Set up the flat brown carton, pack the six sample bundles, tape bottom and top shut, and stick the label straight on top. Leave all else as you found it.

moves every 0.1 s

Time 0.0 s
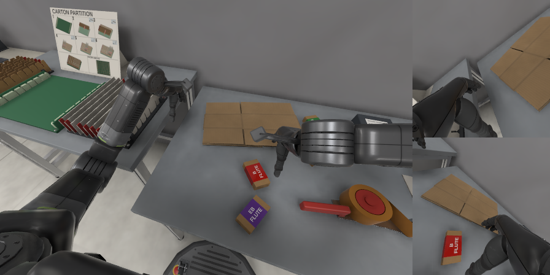C550 R549601317500600500524500597096t515488623i521606624m504606625r487607622l472604602e616534267 L469602372500600500476500403096t515512623i521394624m504394625r487393622l472396602e418599303 E514545

R500499499 L500499499
E490500
E466501
E433501
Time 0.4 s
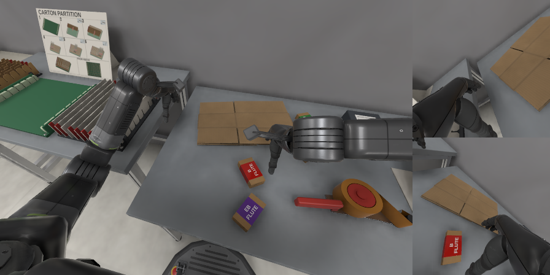C550 R542601320500600500517500599096t515488623i521606624m504606625r487607622l472604602e613534275 L459602370500600500483500401096t515512623i521394624m504394625r487393622l472396602e413599297 E510545

E401502
E379502
E374502
E385502
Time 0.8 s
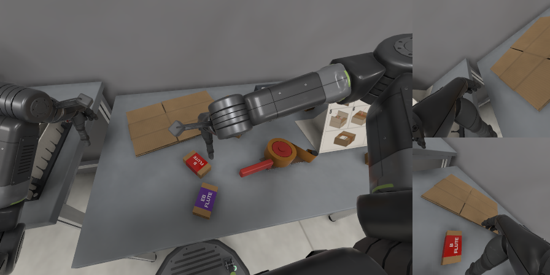C551 R495600330500600500469500595096t515488623i521606624m504606625r487607622l472604602e578534324 L398602334500600500531500405096t515512623i521394624m504394625r487393622l472396602e392599249 E482546

E413501
E448501
hold
hold
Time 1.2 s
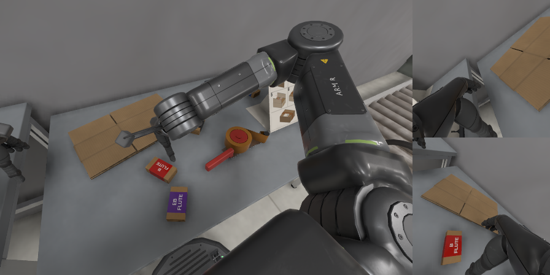C550 R471601326500600500447500585096t515488623i521606624m504606625r487607622l472604602e554534340 L376602308500600500553500415096t515512623i521394624m504394625r487393622l472396602e390599223 E468546

hold
hold
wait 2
L500480492506502503500
L499462484513505507500
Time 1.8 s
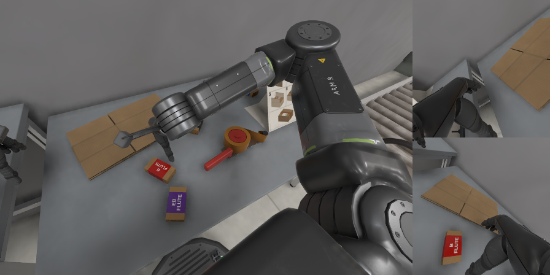C550 R471601326500600500447500585096t515488623i521606624m504606625r487607622l472604602e554534340 L376599306499600503552503415096t515512623i521394624m504394625r487393622l472396602e390599221 E468546

L499454479517506509500
L499456479517507509500
L499456481518507509500
L498456482518507509500
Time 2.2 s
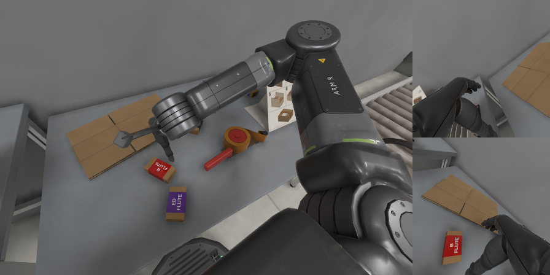C550 R471601326500600500447500585096t515488623i521606624m504606625r487607622l472604602e554534340 L374580299487595529541532415096t515512623i521394624m504394625r487393622l472396602e387599210 E468546

L498457482515506507500
L498459482512504505500
L500473489507502503500
L501490496
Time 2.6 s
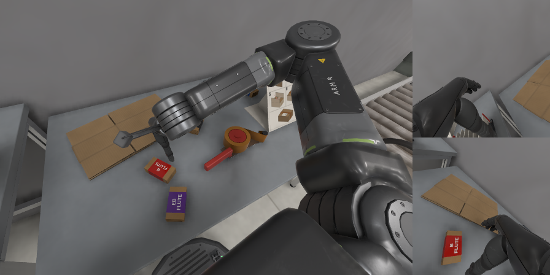C550 R471601326500600500447500585096t515488623i521606624m504606625r487607622l472604602e554534340 L373565293481587546533550420096t515512623i521394624m504394625r487393622l472396602e385597205 E468546

hold
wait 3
L502498499
hold
L502498499
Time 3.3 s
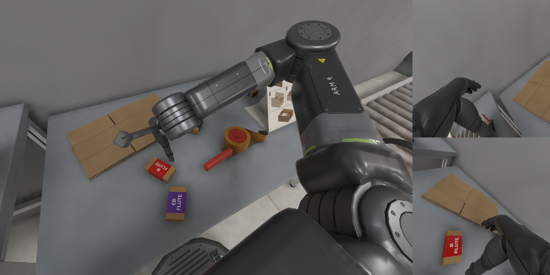C550 R471601326500600500447500585096t515488623i521606624m504606625r487607622l472604602e554534340 L373564293481587546533550420096t515512623i521394624m504394625r487393622l472396602e385597205 E468546

hold
hold
B499501499
B496507489
B489517472
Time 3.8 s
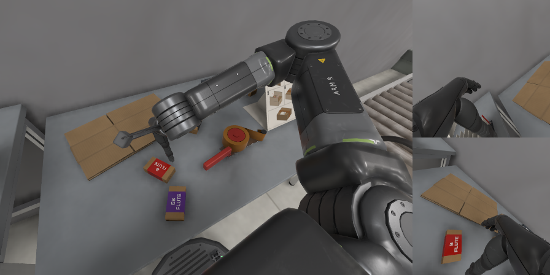C550 R471601326500600499447501585096t515488623i521606624m504606625r487607622l472604602e552534340 L373564293481587546533550420096t515512623i521394624m504394625r487393622l472396602e385597203 E468546

B483527455
B480532448
B481530452
B486522465
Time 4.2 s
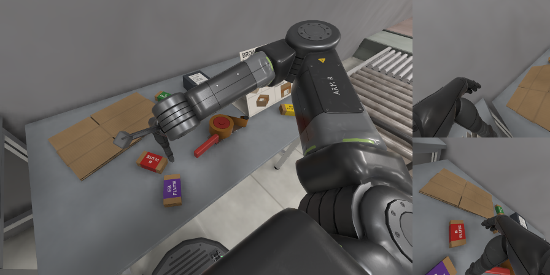C550 R471600327500600500447500585096t515488623i521606624m504606625r487607622l472604602e553534344 L374564293481586547533550420096t515512623i521394624m504394625r487393622l472396602e386597206 E468546

B494510483
hold
hold
hold
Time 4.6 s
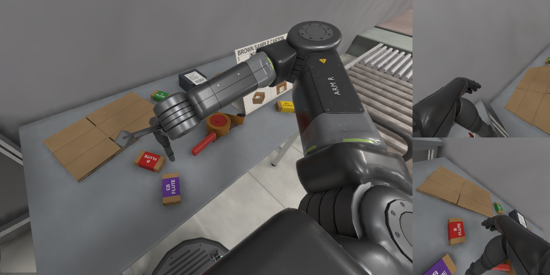C550 R471601326500600500447500585096t515488623i521606624m504606625r487607622l472604602e554535340 L374564293481587546533550420096t515512623i521394624m504394625r487393622l472396602e385597205 E468546

hold
hold
hold
hold
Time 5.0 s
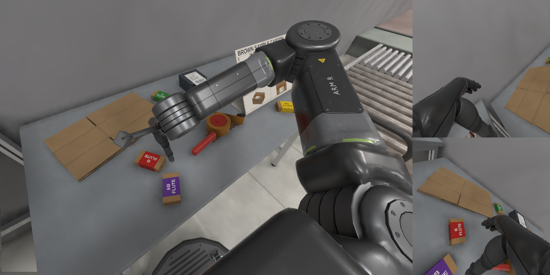C550 R471600326500600500447500585096t515488623i521606624m504606625r487607622l472604602e554534341 L374564293481587547533550420096t515512623i521394624m504394625r487393622l472396602e385597205 E468546

hold
hold
hold
R490507502497512500500t500505501i500495501m500495500r500495500l500497502
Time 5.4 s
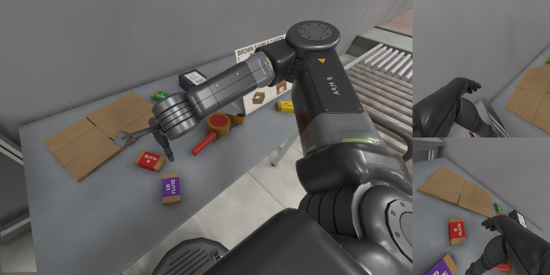C550 R470601326500600499448501586096t515488623i521606624m504606625r487607622l472604602e553534340 L373564293481587546533550420096t515512623i521394624m504394625r487393622l472396602e385597205 E468546

R480516506494525499500
R476519507494530499500t500504501i500495501m500495500r500495500l500497502
R478517507494530499500t500503500i500498500m500499500r500496500l500496502e457511498
R479515506494530499500t500510502i500495501m500498500e460510496
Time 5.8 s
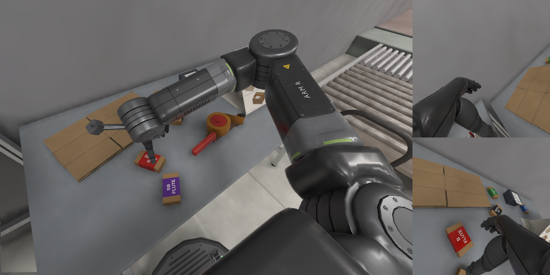C550 R461609329499599489489510599091t515494624i521599625m504601625r488600622l472599605e537539341 L374564293481587546533550420096t515512623i521394624m504394625r487393622l472396602e385597205 E468546

R480515506494530500500t500502500i500498500m500498500l500499500e464514495
R478518506494528500500t500507501i500497501m500497500l501500500e466518494
R478519507494524499500t500515501i500492501m500495500e469518493
R486512504497515500500t500498499i500501499m500499500
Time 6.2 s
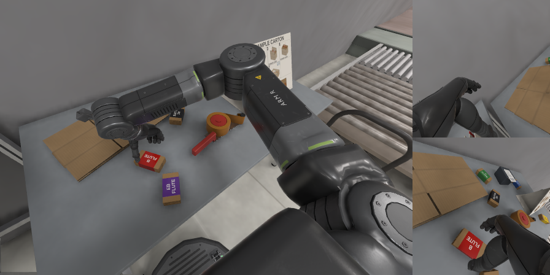C550 R452616331496598482524518595079t515502626i521595626m504598625r488599622l472599605e522546338 L374564293481587546533550420096t515512623i521394624m504394625r487393622l472396602e385597205 E468546

Rt500493499i500503499l500499500
hold
R502498500
hold
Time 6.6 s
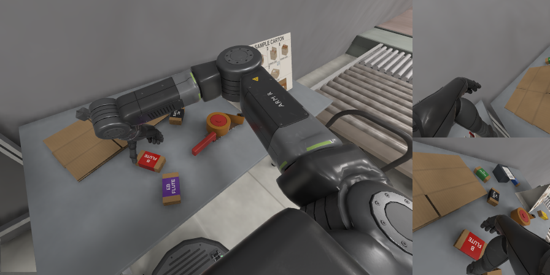C550 R451616331494598482529519594087t515496625i521598625m504598625r488599622l472598605e520547338 L374563293481587546533550420096t515512623i521394624m504394625r487393622l472396602e385596205 E468546

hold
hold
R501498500
hold
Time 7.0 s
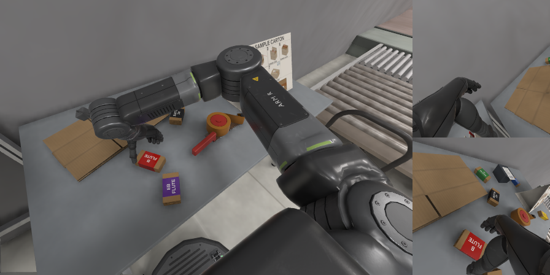C550 R451616332494598482528519594087t515495625i521598625m504598625r488599622l472598605e520547337 L374564293481587546533550420096t515512623i521394624m504394625r487393622l472396602e385596205 E468546

hold
hold
R502511500t500505500i500495500m500494500r500495500l500483504
R503523500t500511500i500489500m500489500r500489500l500478504
R502527500t500511500i500488500m500488500r500488500l500479503
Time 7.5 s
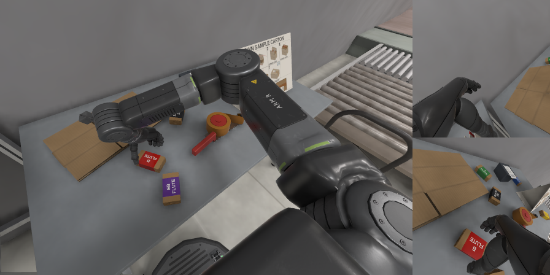C550 R451621332494598482528519594077t515500625i521593626m504593625r488594622l472584609e520549338 L374564293481587546533550420096t515512623i521394624m504394625r487393622l472396602e385597205 E468546

R502524500t500510500i500489500m500488500r500488500l500492501
R501523499t500510500i500488500m500488500r500488500l500495500
R501520499500500500500t500510500i500488500m500488500r500488500e496509498
R501512499t500510500i500488500m500488500r500488500
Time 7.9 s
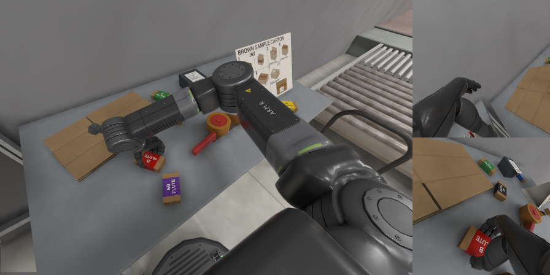C550 R451631332494598482528519594054t515510625i521579626m504579625r488578622l472574609e519555337 L374564293481587546533550420096t515512623i521394624m504394625r487393622l472396602e385596205 E468546

R502504500t500507500i500498500m500500499r500496500l500503500
Rt501524497i500493499m500499499r500498500
Rt502540491i500486497m500495498
Rt503543489i499482496m500492498r500496499l501500500
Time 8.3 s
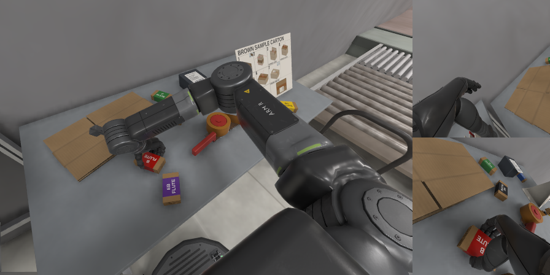C550 R451632332494598482528519594051t516511625i521578626m504578625r487576622l472577609e519555337 L374564293481587546533550420096t515512623i521394624m504394625r487393622l472396602e385597205 E468546

Rt502543488i499478495m500488498r500494499l500498500
Ri499477495
Rl500498500
Rm501488497r501494499l500498500
hold
R502499500
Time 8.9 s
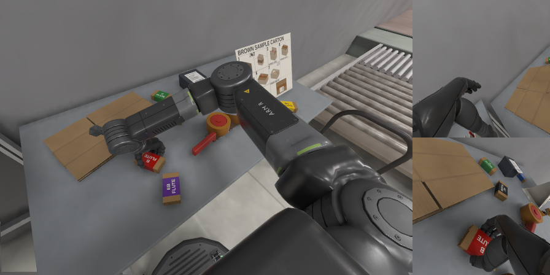C550 R451632332494598482528518594050t516512625i520578626m504577625r487576622l472574609e519555337 L374564293481587546533550420096t515512623i521394624m504394625r487393622l472396602e385597205 E468546

R502486500l500498500
R504471501498499500500
R514462505492497502500
R527464509485494503500
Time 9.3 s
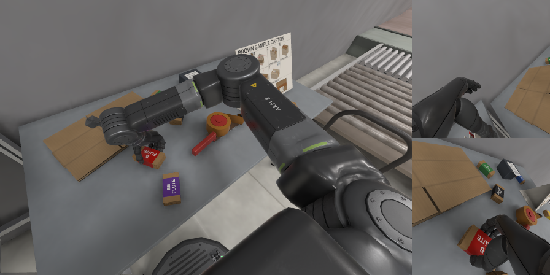C550 R453622332494597478526523594050t516513625i520578626m504577625r487576622l472573609e524550339 L374564293482587546533550420096t515512623i521394624m504394625r487393622l472396602e386597205 E468546

R540470514477491506500e566490512
R548477517473488509500t500542488e577498507
R554482519475487513500e583506499
R556486518481488515500e579509491
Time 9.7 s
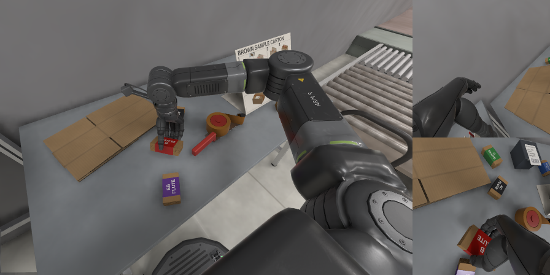C550 R471612338489583445507556582050t516513625i520578626m504577625r487576622l472573609e554550342 L374564293481587546533550420096t515512623i521394624m504394625r487393622l472396602e385597205 E468546

R557489517488491515500e574508484
R557492516493492514500e567506479
R557493516498492512500
R557495516502492511500
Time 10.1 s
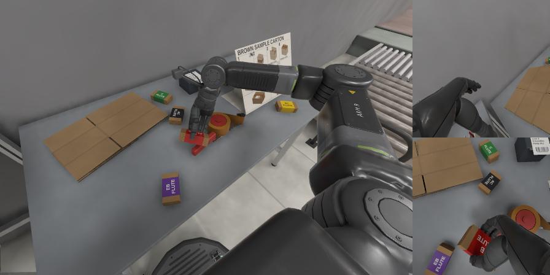C550 R495608345481572434484565575050t516513625i520578626m504577625r487576622l472573609e583552333 L374563293481587546533550420096t515512623i521394624m504394625r487393622l472396602e385597205 E468546

R557497515506492509500
R556498514509492507500t499542487i500477495l501498500
R555500513513491504500
R555501514516489502500
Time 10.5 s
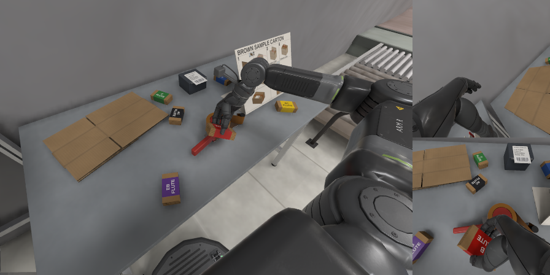C550 R519607352481578441468552579050t516512625i521578626m504577625r487576622l473573609e603552319 L373563293481587546533550420096t515512623i521394624m504394625r487393622l472396602e385597205 E468546

R555503513519486499500
R553505512521484495500
R549509511523481492500
R544512510523480490500
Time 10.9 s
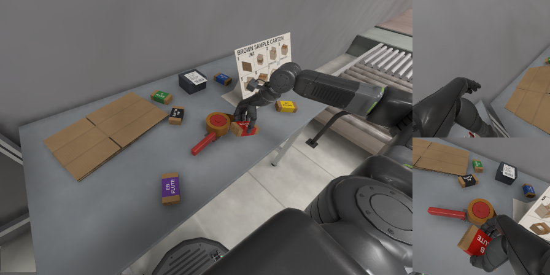C550 R542611359496593465451529582050t515512625i521578626m504577625r487576622l473573609e615550305 L373563293481587546533550420096t515512623i521394624m504394625r487393622l472396602e384597205 E468546

R543519509518483490500
R540527509513488492500
R527534507507493496500
R511535503
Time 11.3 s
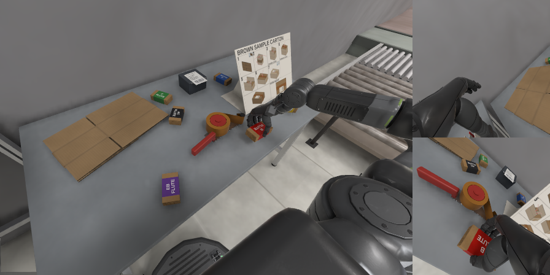C550 R558622363512598485438519577050t515512625i521578626m504577625r488576622l473573609e619548298 L373563293481587546533550420096t515512623i521394624m504394625r487393622l472396602e384597205 E468546

R502531501
R500524500
R499512499
R499503499
